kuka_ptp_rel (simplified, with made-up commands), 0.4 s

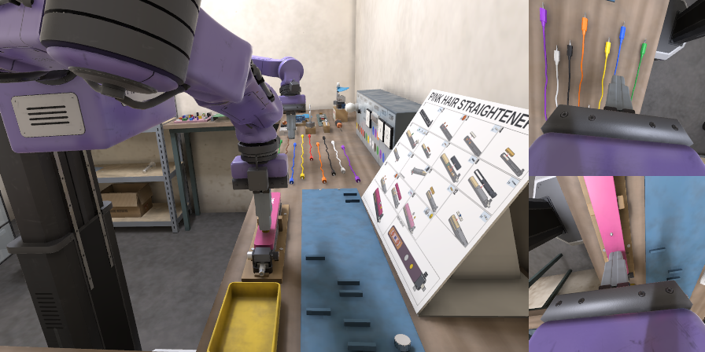R joints 89 40 69 124 51 86 -26, 356 -95 69, 1 0 -100, 100 -3 1, 0. L joints 97 94 70 107 80 88 -108, 401 414 122, 0 -34 -94, -100 2 0, 0. Torso joints 784. Base. Camera 423 -661 348, -10 94 -32, 99 9 -7

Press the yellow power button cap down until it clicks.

R: PTP_REL {A1 1.67, A2 0.83, A3 0.68, A4 1.57, A5 1.10, A6 1.24, A7 -0.36}
L: PTP_REL {A1 0.09, A2 0.44, A3 0.12, A4 0.51, A5 -0.23, A6 0.13, A7 0.08}
L: GRIP(0.1)
